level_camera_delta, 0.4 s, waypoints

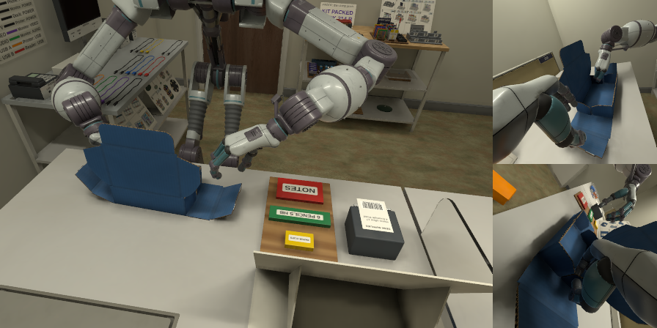R -363 648 721, -8 90 -44, 98 -1 -20, 0, tips 24 46 132, 28 64 135, 9 55 79. L -29 546 695, -31 94 14, 86 21 47, 60, tips 21 -17 153, 30 -98 155, 6 -97 154. Base. Camera 681, 2 61 79, 100 -3 0

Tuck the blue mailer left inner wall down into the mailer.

R499502500500500500501t504509497i502490494m500500500 L536522496521452510497t500498500i500502500m500501500 B500500500
